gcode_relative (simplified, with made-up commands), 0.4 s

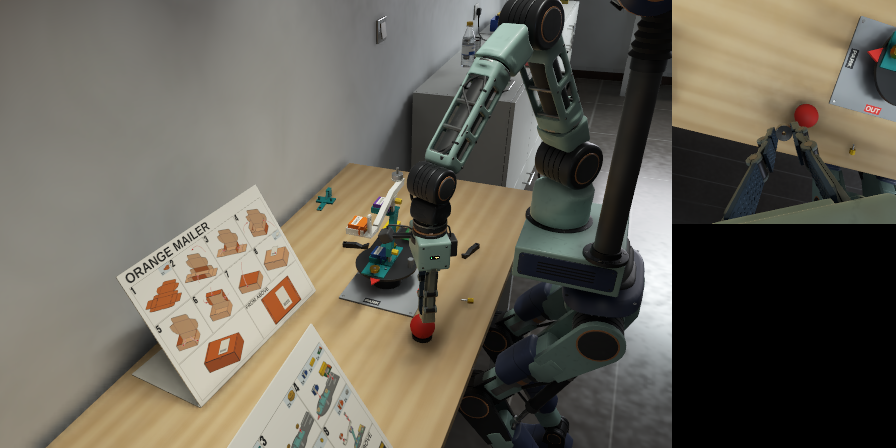R 229 384 121, 0 0 -100, 50 -87 0, 25. Base. Camera -34 1289 865, 39 -77 -50, -90 -43 -4

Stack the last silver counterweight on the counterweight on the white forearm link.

G91 G1 X45.2 Y-74.6 Z68.7 A-0.1 B-0.2 C-13.5 S0.0
